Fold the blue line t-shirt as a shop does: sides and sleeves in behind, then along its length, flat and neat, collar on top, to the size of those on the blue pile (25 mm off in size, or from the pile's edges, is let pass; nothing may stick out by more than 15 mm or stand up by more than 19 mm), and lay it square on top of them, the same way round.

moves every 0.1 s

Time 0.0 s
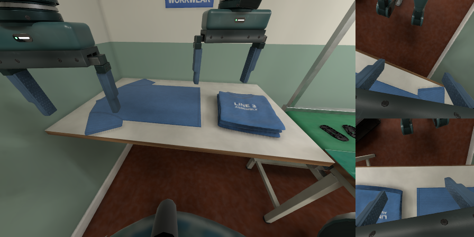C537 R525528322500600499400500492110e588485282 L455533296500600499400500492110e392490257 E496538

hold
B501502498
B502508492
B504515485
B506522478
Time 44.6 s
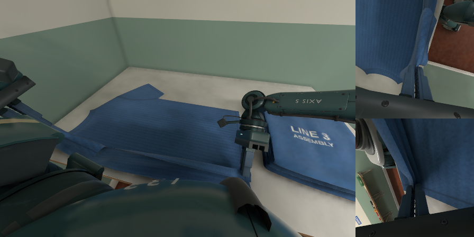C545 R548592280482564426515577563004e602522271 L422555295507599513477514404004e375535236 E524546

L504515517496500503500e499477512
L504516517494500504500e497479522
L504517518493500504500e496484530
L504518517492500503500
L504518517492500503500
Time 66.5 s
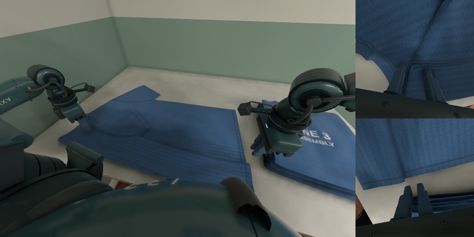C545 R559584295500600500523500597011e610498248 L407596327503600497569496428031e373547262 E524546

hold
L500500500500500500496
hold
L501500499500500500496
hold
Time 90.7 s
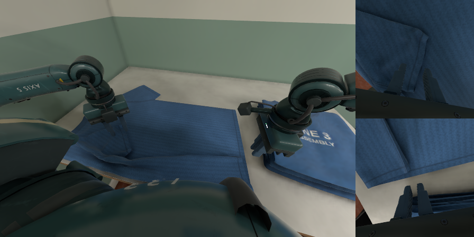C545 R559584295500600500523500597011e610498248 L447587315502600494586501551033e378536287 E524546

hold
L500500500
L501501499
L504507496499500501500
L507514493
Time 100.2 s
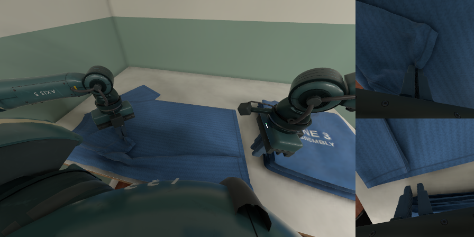C545 R559584295500600500523500597011e610498248 L448593315498600491582507557003e380538292 E524546

L499500508501497500500
L500500508500497500500
L500500508500497501500
L499500508500497501500
L499500508500497500500
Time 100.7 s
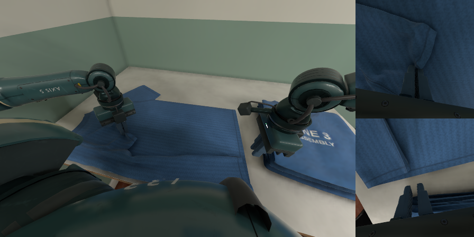C545 R559584295500600500523500597011e610498248 L448593320498600492578507562003e381538293 E524546

L499500509500496500500
L499500510500496500500
L499500509500497500500
L499500509500497500500
L499500510500497501500
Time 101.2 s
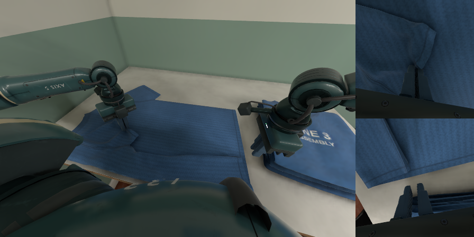C545 R559584295500600500523500597011e610498248 L447593325498600491574507567003e382539295 E524546

L499501511501497501500
L500501510501497500500
L500500507
hold
hold
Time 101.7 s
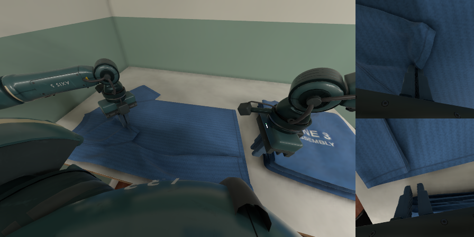C545 R559584295500600500523500597011e610498248 L447593329498600492571507570003e383539296 E524546

hold
R479496501500500500503
R459493503500500500505
R451492503e467487527
R453493502500500500503e466488524
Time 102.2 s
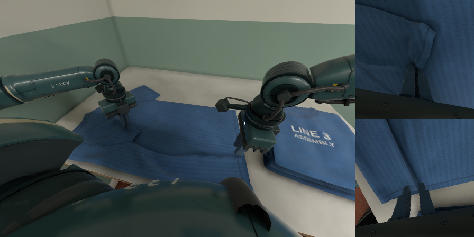C545 R543581296500600500523500597019e601495256 L447594329498600492571507570003e383539296 E524546

R454494502e467491522
R455496502500500501503e467495521
R456497502
R457498502
R457500501
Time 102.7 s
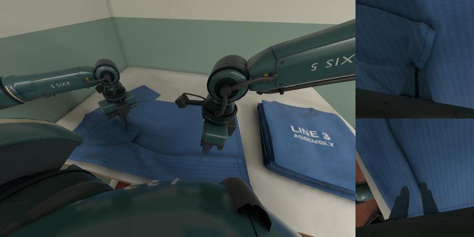C545 R519580297500600500523500597022e582492267 L447594329498600492571507570003e383539297 E524546

R455501501
R453503501
R453504501500500500503
R454505500
R456505500500500501503e460506508
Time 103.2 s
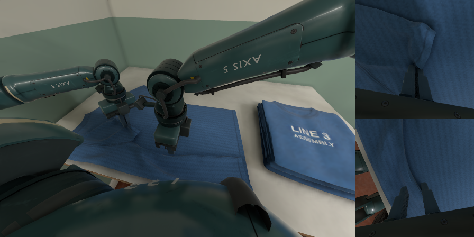C545 R494582297501600500523500597026e561494275 L447594329498600492571507570003e383539296 E524546

R460506500
R467506501e474513508
R481504500e493521512
R494502501e508525514
Re513527514
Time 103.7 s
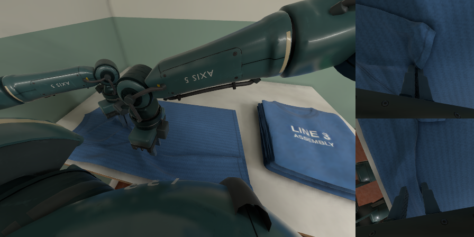C545 R482584297500600500523500597026e551503281 L447594329498600492571507570003e383539296 E524546

Re513529513
Re511531512
R501500500e509533511
Re507532509
R496503501e500529507
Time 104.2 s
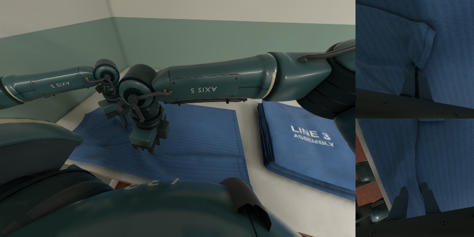C545 R482584297500600500523500597026e557520287 L447594329498600492571507570003e383539296 E524546

R490506501e492519504
R490509500e490510502
R494512500e494507501
R497515500501501500500e497507501
R498517500
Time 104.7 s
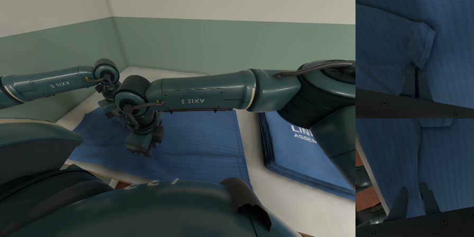C545 R479590297500600500523500597026e553526288 L447594329498600492571507570003e383539296 E524546

R499516500500500500500
R499513501
R503508501
R507504501
R513502500
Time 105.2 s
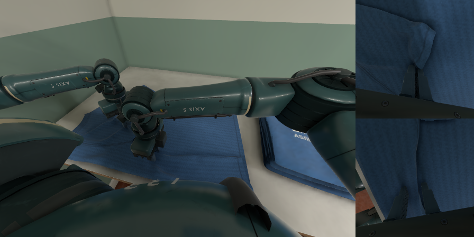C545 R481595297500600500523500597026e554529289 L447594329498600492571507570003e383539296 E524546

R517501500
R519501500
R519501500
R520500499
R521500499
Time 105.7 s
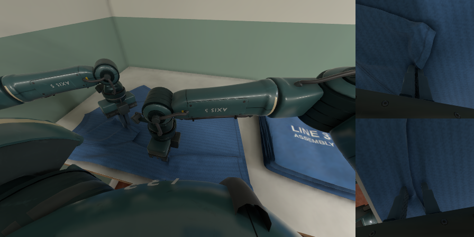C545 R491595297499600500523500597026e564529288 L447594329498600492571507570003e383539296 E524546

R522500499
R523500499
R524500499
R524501499
R524500499
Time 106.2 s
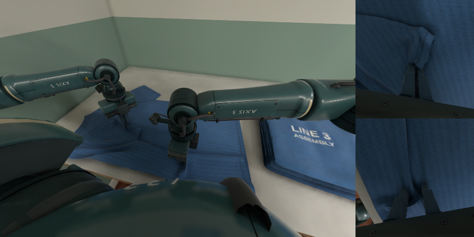C545 R503595297499600500523500597026e576528285 L447594329498600492571507570003e383539296 E524546

R524500499
R524500499
R524500498
R524500498
R524501498
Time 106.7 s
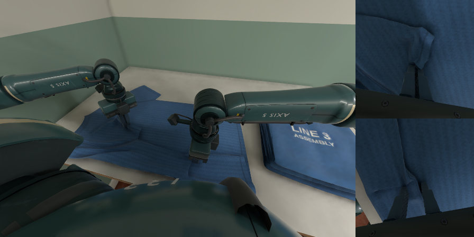C545 R516595296499600500523500597026e588528281 L447594329498600492571507570003e383539296 E524546

R524501497
R524500496
R524500496
R525500495500500499500
R525500495
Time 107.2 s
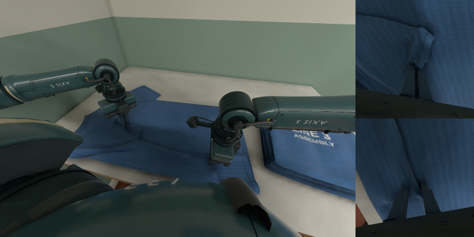C545 R529595293500600500523500597026e600528274 L447594329498600492571507570003e383539296 E524546

R525500495
R524500494
R523500494
R523500496
R522500496
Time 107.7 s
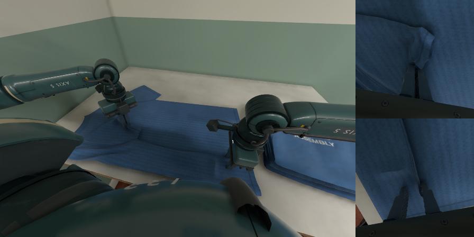C545 R542595291500600500523500597026e611528264 L447594329498600492571507570003e383539296 E524546

R520500497
R519500498e512497485
R517497499
R515492500
R514485501
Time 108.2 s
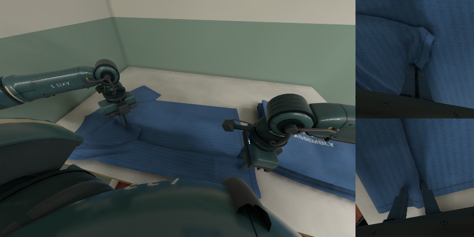C545 R551593290500600500523500597026e617527256 L447594329498600492571507570003e383539296 E524546

R513480502
R509484502
hold
hold
hold
L503501498500499500500
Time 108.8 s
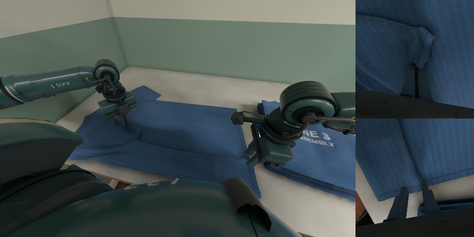C545 R555588291500600500523500597026e619525253 L447594329498600492571507570003e383539296 E524546

L505502496
L506503497501499500500
L506503498501498500500
L506502498
L505501499500499500506
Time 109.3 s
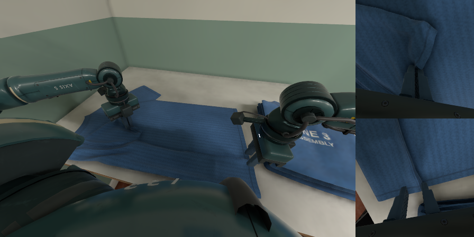C545 R554588291500600500523500597026e619525253 L450595327498600493569506572003e384540298 E524546

L504501501
L504500502500499500512
L504500503
L503500504
L504500505
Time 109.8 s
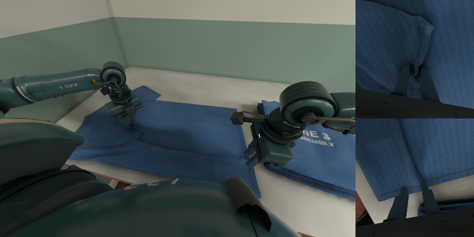C545 R554588291500600500523500597026e619525253 L452595329498600493569507573019e385541300 E524546

R500499501500500500503e500500500 L505499504e503497505
R501497505e499497501 L503495503501502500500
R502494511 L501490502501503499500
R503490519 L501486500501503499500
R504487525 L500482500501503500503
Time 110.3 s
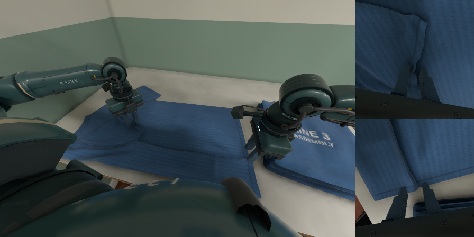C545 R555586296500600500523500597029e618524254 L453592330499600494571505570019e386539302 E524546

R505488527 L500482500501503500500
R505492527500500500503 L500485500500504500503
R505496526 L498491500500508499500
R505499524 L496495499500513499503
R504500522501499500500 L492497496501515500500
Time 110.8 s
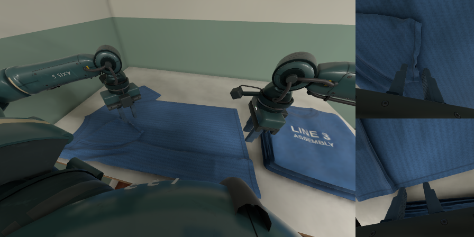C545 R557582308500600499523501597032e614523259 L453585330499600495578504563028e385538301 E524546

R504500522 L489497494501516500504
R504500522 L485497493501516499500
R504500523 L481497491500516499503
R504500523500499500500 L477498489500515500500
R505500523 L473498487501515500504
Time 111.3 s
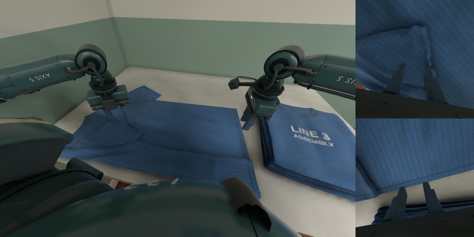C545 R560582322499600500522500598032e609524265 L444583325499600497594502534035e379537290 E524546

R505500522 L470498485501516500500
R504500522 L468498484500516500503
R504500522 L465499483500515500500e487499452
R505500523500499499500 L462499481500515500504e489502446
R505499522 L459499479500516500500
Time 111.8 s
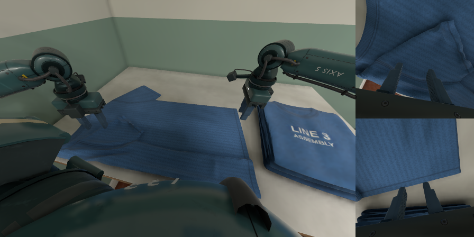C545 R562582334500600500521500598032e603526271 L426582316499600499600501506046e372536265 E524546

R504500522 L457500479500516500503
R504500523 L454500478500516500500
R504500521501499500500 L456500478500515500500e507504447
R503500513 L472500486500509500500e505506466
L491500495500504500500
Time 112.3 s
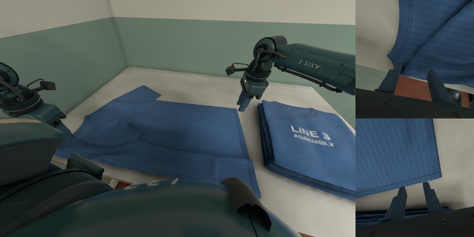C545 R564582345500600500520500598032e596527276 L405582306500600500598500482049e374537238 E524546

hold
L501500500500500500500
hold
L501500499
L503505495499500500500
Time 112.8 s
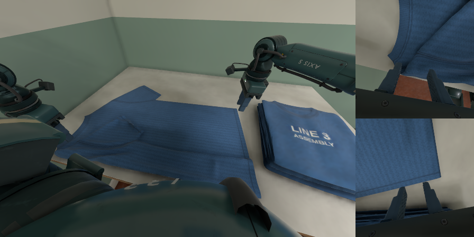C545 R564582345500600500520500598032e596527276 L405582306500600500598500480049e374537238 E524546

L506510490498500501497
L506511488498500501500
L504511489498500501500
L502511491
L500511493
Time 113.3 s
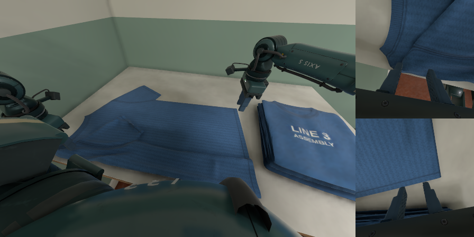C545 R564582345500600500520500598032e596527276 L407588300499600497598501480046e375536234 E524546

L499511494
L499511495
L499509497
L499508497
L499508498e501504498
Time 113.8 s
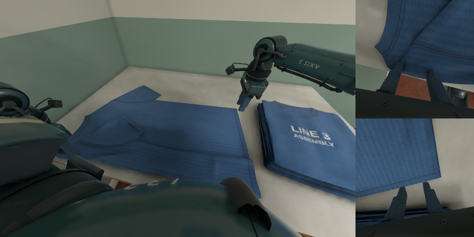C545 R564582345500600500520500598032e596527276 L407593298499600497598500480046e376536231 E524546

L500507498
L500505499
L500504499
hold
hold
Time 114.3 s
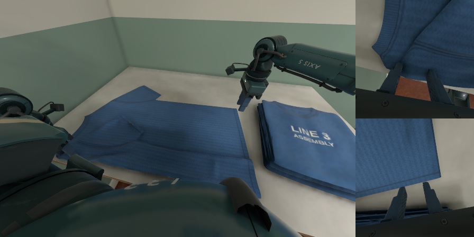C545 R564582345500600500520500598032e596527276 L407596297499600497598500480046e377537231 E524546

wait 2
L500498501
L500494501500501500500
L500487502500502500500
L500482504
L500477505500502500500
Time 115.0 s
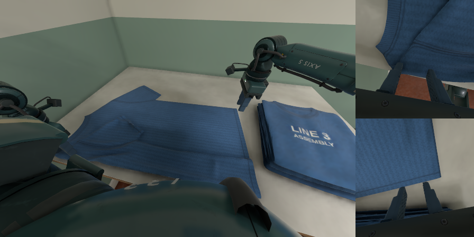C545 R564582345500600500520500598032e596527276 L407592298499600497598500478046e376536232 E524546

L501477505e498501510
Re499498501 L501485503
L500495502
hold
hold
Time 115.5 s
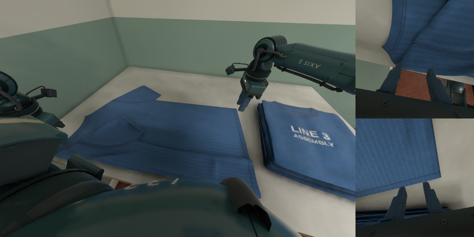C545 R564582345500600500520500598032e596526276 L407584300499600497597500477046e376536234 E524546

R501501502 L504495512500506499497
R501502504 L508491525500512499495e491502532
R500503506 L509490531500514500500e491503540
R500502505 L510490531501514500500
R501501504500499500500 L510491530501514499500
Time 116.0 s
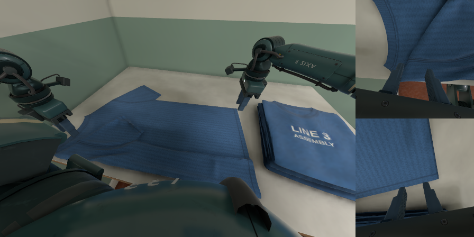C545 R564582347500600500520500598032e594527277 L410580310499600497592500461041e372536249 E524546

R501502505 L511492531501514499496
R500502505 L511494532501514500500
R501502505 L511495532501514500500
R501502504 L511496532501514499500
R501502504500499500500 L512498533501514499500
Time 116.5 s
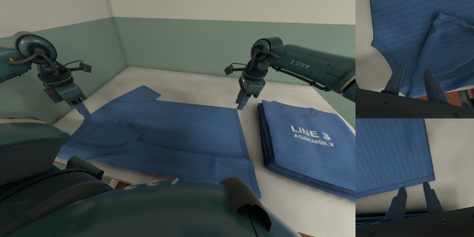C545 R565583349500600500519500598032e592528279 L415577327500600499579500438037e373535269 E524546

R500502504 L512499534501514500500
R501502504 L512500534501515500497
R501502504 L513501534501515500500
R501502504 L513501534501515500500
R500502504 L514501535500515500500
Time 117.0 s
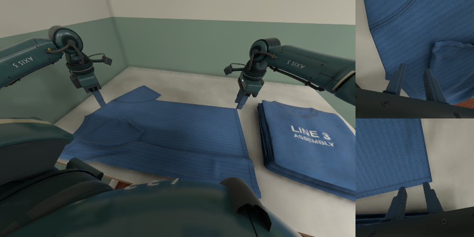C545 R565584351500600500518500598032e590529280 L423577347500600500556500417034e379537289 E524546

R500502504500499500500 L514502536500515500500
R501502504 L514503536501516500500
R501502504 L514503536501516500500
R501501504 L514504536500515500500e521500530
R501502504 L515505537500515500500e523499529
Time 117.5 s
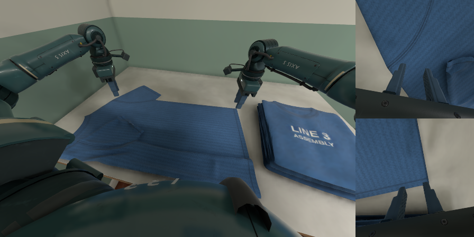C545 R566586354500600500517500599032e587530281 L430579367500600499530499405034e389539306 E524546

R501502504500499500500 L516505538501515500500e525500528
R500502503 L516506539501515500500
R500501504 L516507539501515500500
R501502504 L516508539501516500500
R501502503 L517509540501516500500
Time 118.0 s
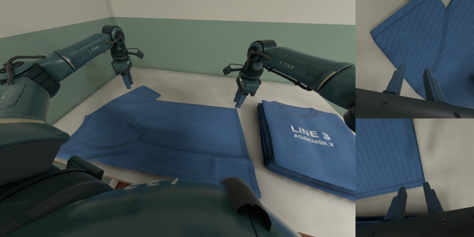C545 R566586356500600500516500599032e585531283 L438582386500600500505500400034e406539322 E524546

R501502503 L517510539500515500500
R501502503 L515509535501513500500
R500502502500499500500 L513509530501511500500
R500501502 L511508526501509500500
L507505516501506500500
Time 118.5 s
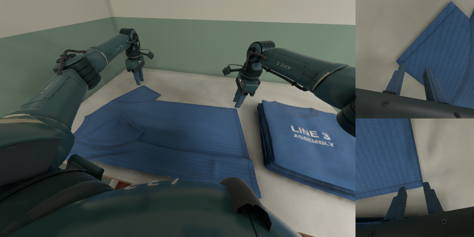C545 R566587357500600500515500599032e583531283 L446587406500600499478499402034e431538333 E524546

L502501507
hold
hold
R501503501 L504503500500507500500
R501506502499500500500 L507506499499514500500
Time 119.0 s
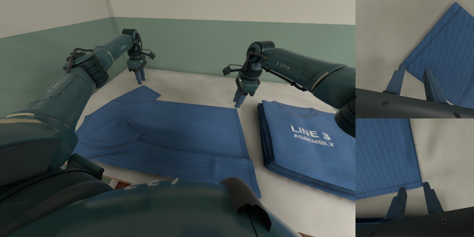C545 R566588357500600500515500599032e582532284 L447587407500600500472500404034e435538333 E524546

R500507502 L509508499499516501500
R500507502499500500500 L508507499499516501500
R501507502499500501500 L507507499499517500500
R500507501 L505507500499517500500
R500506501499500500500 L504507500499516500500
